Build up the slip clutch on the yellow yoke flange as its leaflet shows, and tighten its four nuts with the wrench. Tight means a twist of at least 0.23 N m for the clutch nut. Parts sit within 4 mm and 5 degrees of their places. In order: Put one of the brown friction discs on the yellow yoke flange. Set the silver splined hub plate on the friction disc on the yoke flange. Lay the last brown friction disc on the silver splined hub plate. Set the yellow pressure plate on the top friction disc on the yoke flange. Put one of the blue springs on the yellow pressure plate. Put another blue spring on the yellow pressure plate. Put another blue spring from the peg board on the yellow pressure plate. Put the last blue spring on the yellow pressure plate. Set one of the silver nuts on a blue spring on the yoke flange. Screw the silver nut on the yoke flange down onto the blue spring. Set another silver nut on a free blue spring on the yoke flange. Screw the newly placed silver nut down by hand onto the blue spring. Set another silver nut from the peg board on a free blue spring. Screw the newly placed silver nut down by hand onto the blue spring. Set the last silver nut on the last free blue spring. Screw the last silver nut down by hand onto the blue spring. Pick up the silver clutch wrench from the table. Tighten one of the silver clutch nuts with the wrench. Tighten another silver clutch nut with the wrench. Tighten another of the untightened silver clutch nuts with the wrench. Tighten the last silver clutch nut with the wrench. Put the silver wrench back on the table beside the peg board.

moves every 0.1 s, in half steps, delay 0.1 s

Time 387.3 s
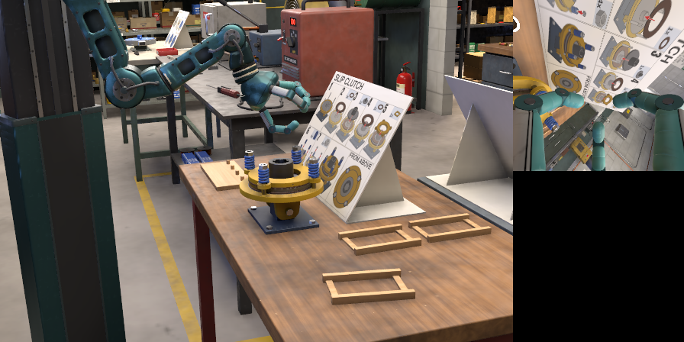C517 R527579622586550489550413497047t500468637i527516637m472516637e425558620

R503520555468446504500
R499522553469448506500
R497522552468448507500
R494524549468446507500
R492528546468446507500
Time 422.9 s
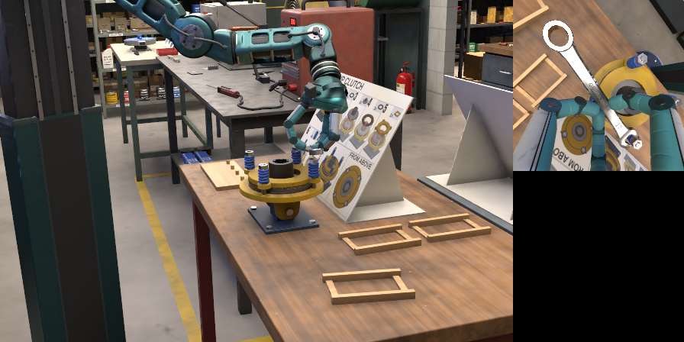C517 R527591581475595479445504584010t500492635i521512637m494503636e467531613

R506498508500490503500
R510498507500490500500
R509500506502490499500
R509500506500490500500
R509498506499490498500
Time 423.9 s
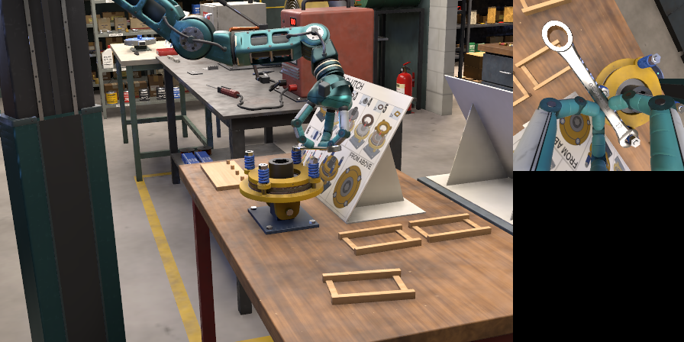C517 R532590585479594474429504571010t500492635i521512637m494503636e466532615

R506500508500486500500
R504500509502484499500
R504500509502486499500
R504498505500492500500
R501498502
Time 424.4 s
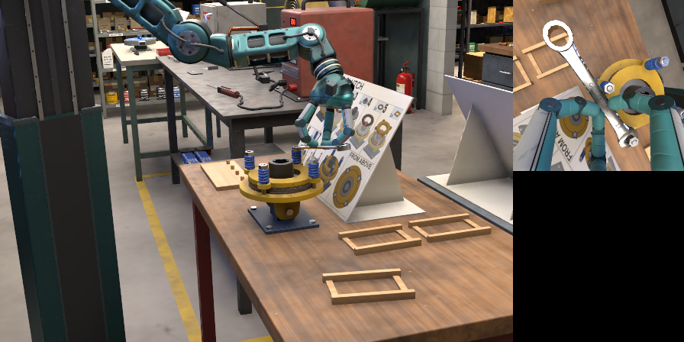C517 R534591587483594472421504561010t500492635i521512637m494503636e464534616

hold
hold
hold
R500498503500496497500
R499498506502494496500
R498500507
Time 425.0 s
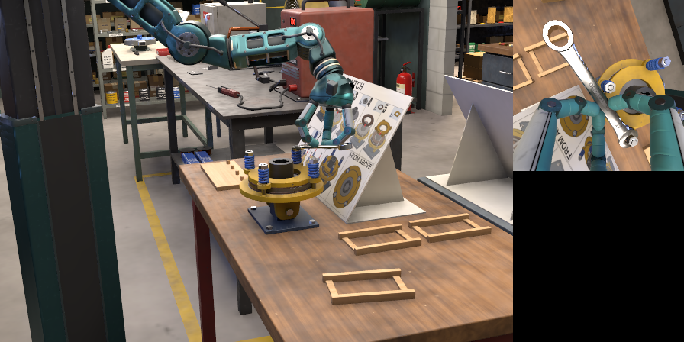C517 R534590587485595472420504559010t500492635i521512637m494503636e463535616

R495500506
R492502509
R489502508500502500500
R486502501499514498500
R480500490499528498500
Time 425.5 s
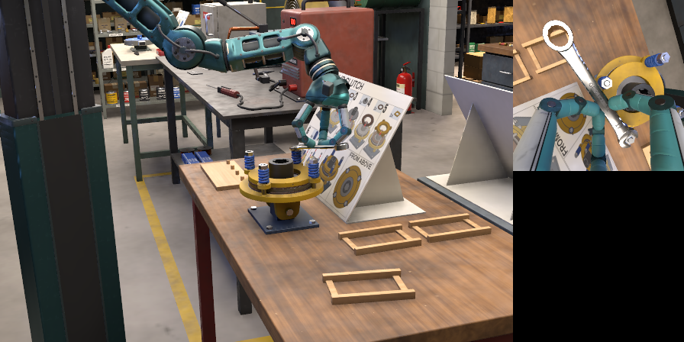C517 R532591589485595472420505560010t500492635i521512637m494503636e461537616

R478498487500534500500
R473500488500534503500
R472500489500534503500
R470500490500536500500
R468500491500536500500
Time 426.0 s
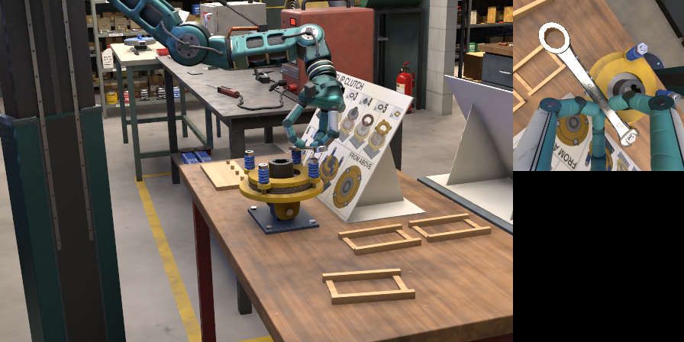C517 R527591587478595478442505581010t500492635i521512637m494503636e463535616

R467500492500534503500
R464502495500534503500
R462502496501534502500
R462500499501536502500
R461500501500536503500
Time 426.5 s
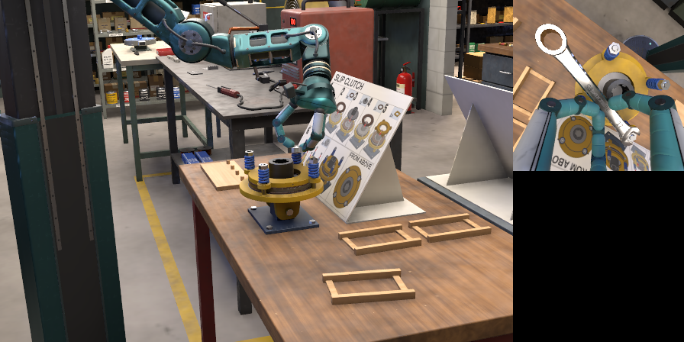C517 R521591586473595486470505595010t500492635i521512637m494503636e464533614

R461502504500534503500
R465502503500532500500
R475500504500520500500
R481502504500508503500
hold
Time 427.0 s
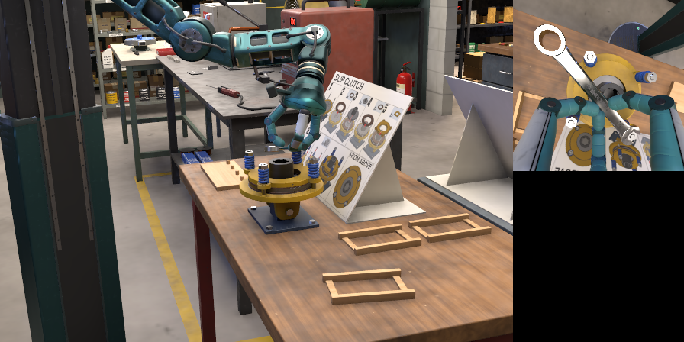C517 R515591586470595493494506600010t500492635i521512637m494503636e465532613

hold
hold
R497502502501488502500
R506502501501476502500
R504500499500482500500
R502498499
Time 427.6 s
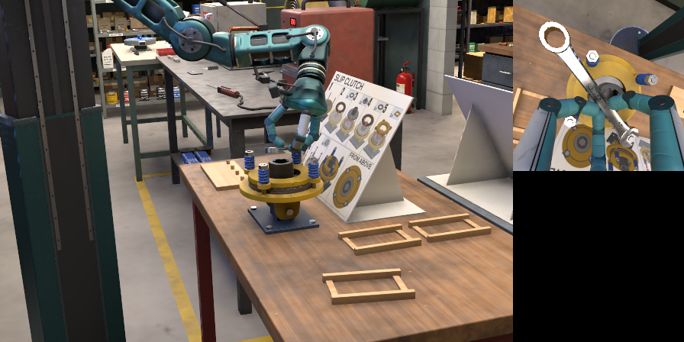C517 R516591586470595491486505599010t500492635i521512637m494503636e465532613

R501498492500498500500
R502498486
R500496487
hold
hold
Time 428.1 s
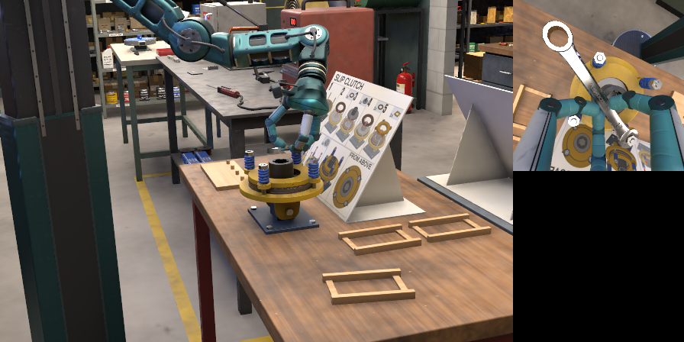C517 R516591584470595490483505598010t500492635i521512637m494503636e465533613

hold
hold
hold
R501500494
R499496486
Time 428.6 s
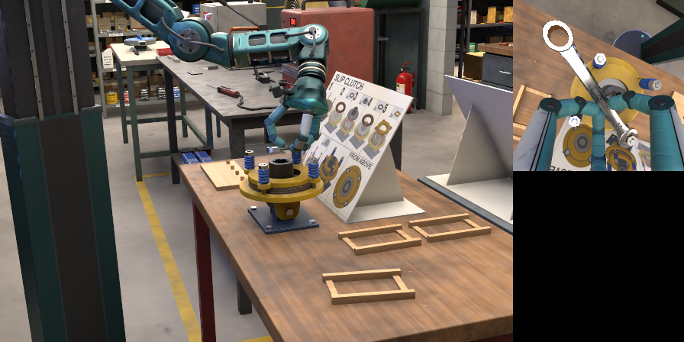C517 R516591584470595490483505598010t500492635i521512637m494503636e465533612

R498486464
R497472445
R496442438
R496420441500498500500
R496440458
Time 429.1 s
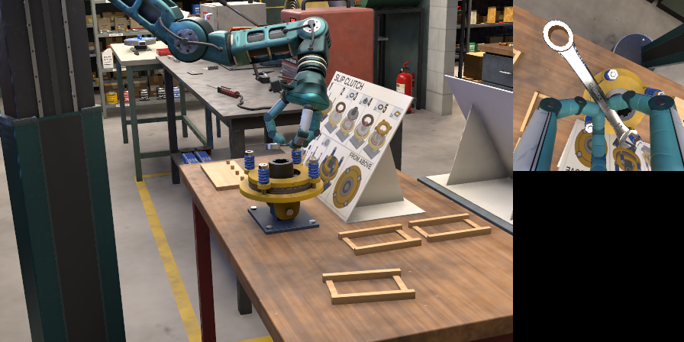C517 R516584574470595490483505598010t500492635i521512637m494503636e465532607

R495476476500498500500
R497496490
hold
hold
B500500501
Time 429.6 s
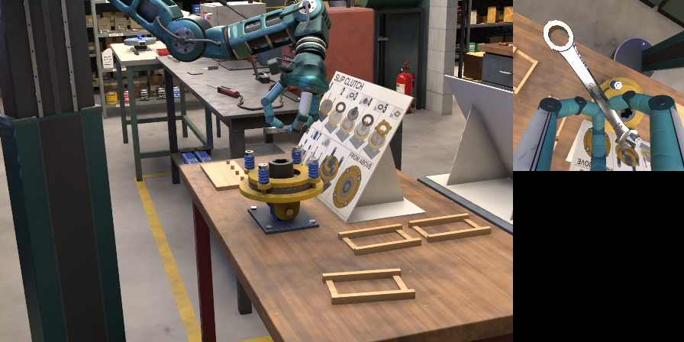C517 R515576567470595490482505598010t500492635i521512637m494503636e465531604

B503500510
B508500525
R501500502 B514501543
B518501556
R507502502 B521501564
